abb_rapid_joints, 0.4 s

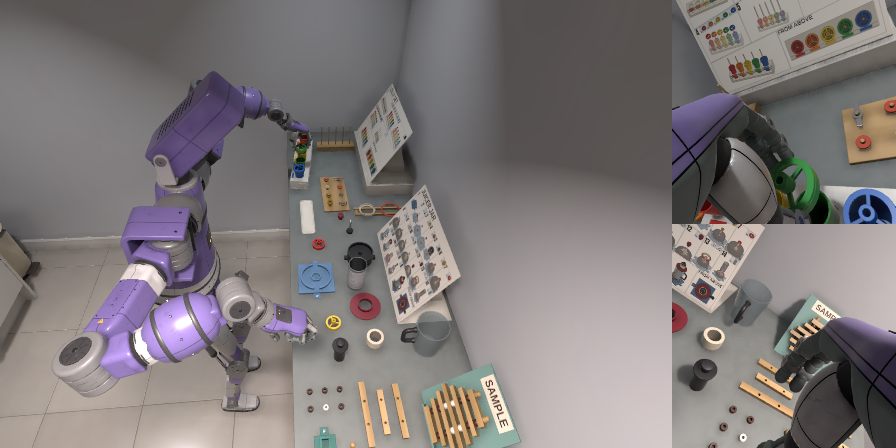R joints 92 112 -69 134 -93 66 -154, 291 -390 1192, 0 1 -100, 100 0 0, 56, tips 15 11 124, 24 82 125, 6 82 126, -10 40 66. L joints 49 100 -66 88 87 -32 22, 349 611 1034, -1 -3 -100, -91 -42 2, 45, tips 15 -17 124, 24 -77 126, 6 -77 125, -10 -43 56. Torso joints 539. Base. Camera 314 -863 2070, 10 69 -72, 99 -10 4
T_ROB_R: MoveAbsJ [92.0,111.5,-69.2,133.5,-92.5,66.1,-154.5], vmax, fine, tool0;
T_ROB_R: g_MoveTo 55.8;
T_ROB_R: Set_thumb [14.9,11.0,124.4];
T_ROB_R: Set_index [24.1,81.5,125.4];
T_ROB_R: Set_middle [5.9,82.0,125.8];
T_ROB_R: Set_ring [-10.1,40.1,65.8];
T_ROB_L: MoveAbsJ [49.2,100.0,-66.2,88.3,86.7,-31.7,21.7], vmax, fine, tool0;
T_ROB_L: g_MoveTo 45.1;
T_ROB_L: Set_thumb [15.4,-17.1,124.3];
T_ROB_L: Set_index [23.5,-77.2,125.5];
T_ROB_L: Set_middle [5.9,-77.1,125.5];
T_ROB_L: Set_ring [-10.4,-42.7,55.9];
Set_torso [539.4];
Set_base [0.0,0.0,0.0];

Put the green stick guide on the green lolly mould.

T_ROB_R: g_MoveTo 55.9;
T_ROB_R: Set_thumb [14.9,10.6,124.4];
T_ROB_R: Set_index [24.1,81.7,125.4];
T_ROB_R: Set_middle [5.9,82.2,125.9];
T_ROB_R: Set_ring [-10.1,40.4,65.4];
T_ROB_L: MoveAbsJ [48.9,99.1,-67.1,85.7,89.1,-30.5,18.3], vmax, fine, tool0;
T_ROB_L: g_MoveTo 30.0;
T_ROB_L: Set_thumb [16.1,-32.0,121.6];
T_ROB_L: Set_index [22.7,-70.1,124.5];
T_ROB_L: Set_middle [5.9,-70.1,124.1];
T_ROB_L: Set_ring [-10.6,-41.9,56.6];
